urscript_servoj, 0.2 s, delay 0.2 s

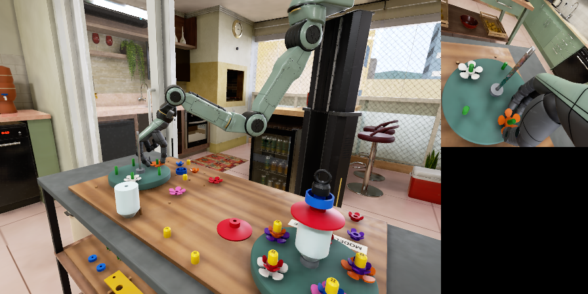R joints 1 25 91 -7 -90 14, 691 -18 64, -17 5 -98, 94 -29 -18, 35, tips 19 28 148, 31 82 150, 8 82 149, -14 51 70. Torso joints 715. Base. Camera 725 826 345, -33 -91 -26, -94 33 3
servoj([0.0246, 0.4330, 1.5903, -0.1225, -1.5721, 0.2481])
rq_move(178)
set_thumb([0.019, 0.028, 0.148])
set_index([0.031, 0.082, 0.150])
set_middle([0.008, 0.082, 0.149])
set_ring([-0.014, 0.051, 0.070])
set_torso([0.715])
set_base([0.000, 0.000, 0.0000])

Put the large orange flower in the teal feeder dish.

servoj([0.0246, 0.4335, 1.5924, -0.1226, -1.5739, 0.2478])
rq_move(171)
set_thumb([0.019, 0.027, 0.148])
set_index([0.031, 0.084, 0.150])
set_middle([0.008, 0.084, 0.149])
set_base([0.000, 0.000, 0.0002])
